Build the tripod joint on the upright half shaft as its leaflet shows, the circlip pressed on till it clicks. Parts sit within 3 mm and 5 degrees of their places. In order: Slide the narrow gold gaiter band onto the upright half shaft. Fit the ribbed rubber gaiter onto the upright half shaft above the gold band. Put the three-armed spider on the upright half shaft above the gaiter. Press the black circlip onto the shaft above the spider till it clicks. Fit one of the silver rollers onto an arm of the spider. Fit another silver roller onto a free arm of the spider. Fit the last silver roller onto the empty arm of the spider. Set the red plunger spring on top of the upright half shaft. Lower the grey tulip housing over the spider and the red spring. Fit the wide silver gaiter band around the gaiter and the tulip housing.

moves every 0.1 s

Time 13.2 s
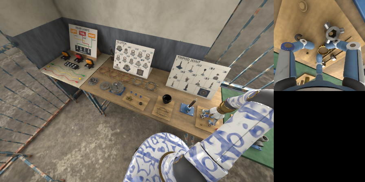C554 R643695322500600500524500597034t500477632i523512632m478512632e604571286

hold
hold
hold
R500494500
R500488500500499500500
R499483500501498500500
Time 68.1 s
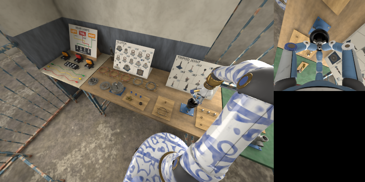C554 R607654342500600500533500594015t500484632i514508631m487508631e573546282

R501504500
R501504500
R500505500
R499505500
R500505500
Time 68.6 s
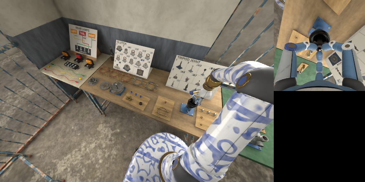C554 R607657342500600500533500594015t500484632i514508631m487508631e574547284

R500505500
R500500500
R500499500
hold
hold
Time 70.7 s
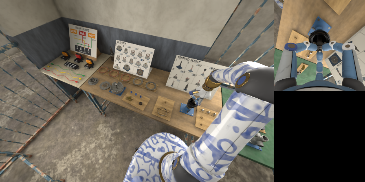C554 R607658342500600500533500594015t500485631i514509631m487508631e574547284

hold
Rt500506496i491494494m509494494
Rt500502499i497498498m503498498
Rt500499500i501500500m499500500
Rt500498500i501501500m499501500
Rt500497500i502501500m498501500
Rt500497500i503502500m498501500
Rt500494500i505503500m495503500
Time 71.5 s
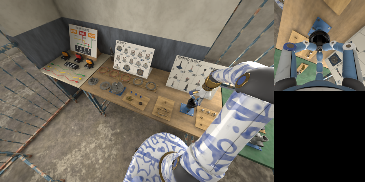C554 R607658342500600500533500594020t500482631i515510631m485509632e574547284

Rt500494501i505502501
Rm496502501
Rm497501501
hold
hold
hold
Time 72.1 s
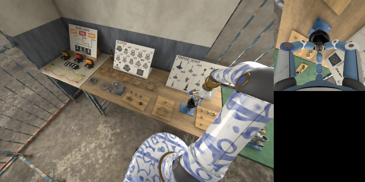C554 R607658342500600500533500594031t500476632i520511632m480512633e574547284

R500488500t500499500i501501500
R503478499501499499500
R517479494505493495500
R533487489508486490500
R544498487510478487500
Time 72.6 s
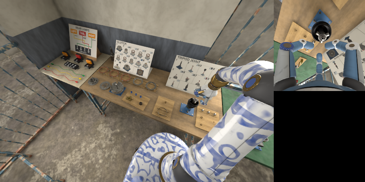C554 R614650340507599507523491597032t500475632i521512632m479512633e573543277

R547508486509473485500
R546515486506470484500
R544519487502468485500
R541521488497467487500
R540524489493466490500
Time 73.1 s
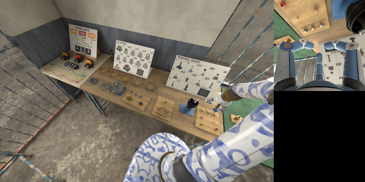C554 R638658334522595524465485592033t500475632i521512632m479512633e585545271

R538528491490466494500
R536532491488467497500
R533536492486469501500
R529540493484471505500
R522540496485477507500
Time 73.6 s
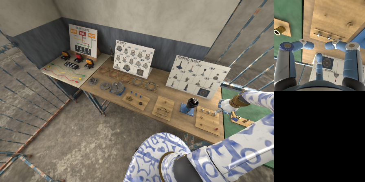C554 R656676329510599512418502557033t500475632i521512632m479512633e608564272

R514537498488483508500
R506527499492489506500
R503518500496494503500
R501509500
hold
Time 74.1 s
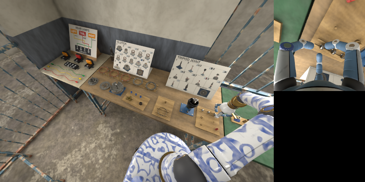C554 R660689328500600500408500540033t500475632i521512632m479512633e616580277

hold
R500499500500500500500
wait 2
Rt500502500i499499500m501499500
R500502500t500503499i496498498m504498498
R500504501t500502500i499499500m501499500
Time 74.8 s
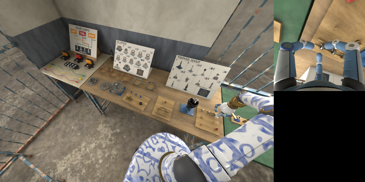C554 R660689328500600500408500540030t500477632i520512632m480511632e616580277

R500505501t500503499i496497498m505497498
R500505501t500500501i501500501m499501501
R500506501
R499506500
R499505500
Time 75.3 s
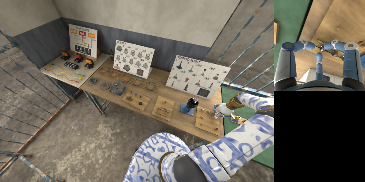C554 R660692328500600500408500540028t500478632i519511632m481511632e617582278

R500505500
R500505500
R500505500
R500505500
R500505500
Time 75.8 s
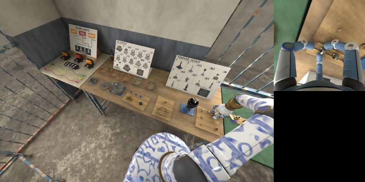C554 R660695328500600500408500540029t500478633i520511632m481511632e617584279

R500500500
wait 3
Ri500501501
hold
Rt500501500i499500501m500499501
Rt500505500i496498500m504497500
R500499500500501500500
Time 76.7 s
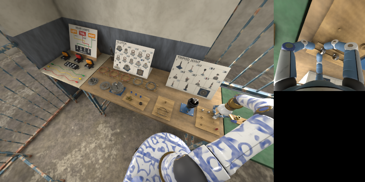C554 R660695328500600500408500540026t500479633i518511632m481511633e617584279

Rt500504500i496498500m504497500
Rt500499500i499500500m501500500
Rt500500499i497498498m504499498
Rt500502498i495498497m505498497
Rm505498496
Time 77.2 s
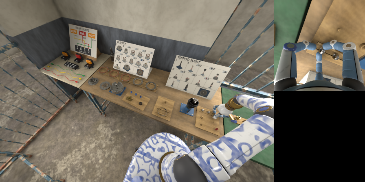C554 R660695328500600500409500541020t500483632i517508632m484508633e617584278

Ri494498497m506498497
hold
Rt500501500
Rm505499498
hold
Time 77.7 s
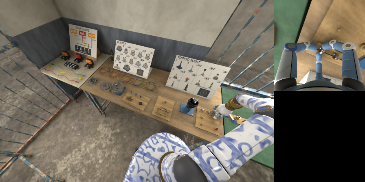C554 R660695328500600500409500541018t500485631i516507632m484507632e617584278

hold
R499494500500500499500
R499486500
R497478500503498496500
R496473501507496493500
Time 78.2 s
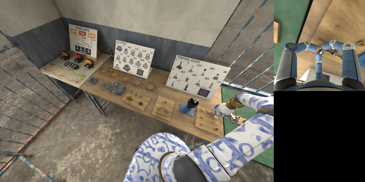C554 R660690328503600502408502540017t500485631i516507632m484507632e615579277

R491470502510494490500
R486470503510492489500
R480470505509491488500
R476471508508489489500
R471472510504487491500
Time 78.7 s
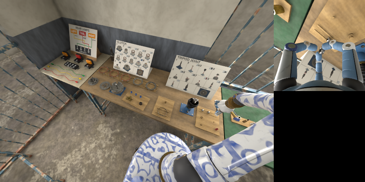C554 R652674331521596521405515527017t500485631i516507632m484507632e603558270

R466473513501485493500
R463475515496485497500
R463479515492485501500
R465484514489487505500
R467488514488489507500
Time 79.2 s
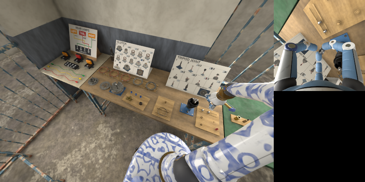C554 R633662338519596519402520499017t500485631i516507632m484507632e592549270

R468492514487491509500
R470497514487493510500
R476503511490495509500
R484507507494496506500
R492505503497498503500
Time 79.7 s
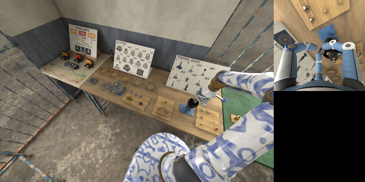C554 R619661344504600501401504484017t500485631i516507632m484507632e594555277

hold
hold
hold
hold
R498501499
R495501498500499501500
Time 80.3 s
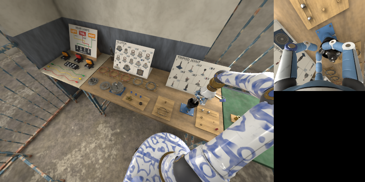C554 R617662344503600500401503484017t500485631i516507632m484507632e595555278

R494500498
R495500499
R496500500
R497500499
R498500499
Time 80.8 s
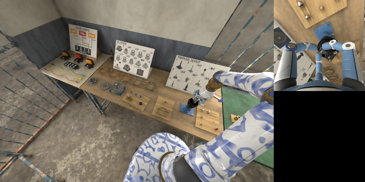C554 R615662343502600500401502483017t500485631i516507632m484507632e594554278

hold
hold
hold
hold
R499499500
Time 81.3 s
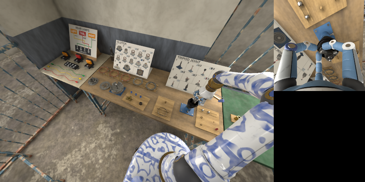C554 R615662343502600500401502483017t500485631i516507632m484507632e594554278

R498499500
R497499500
R496500500
R496500500
R496500499
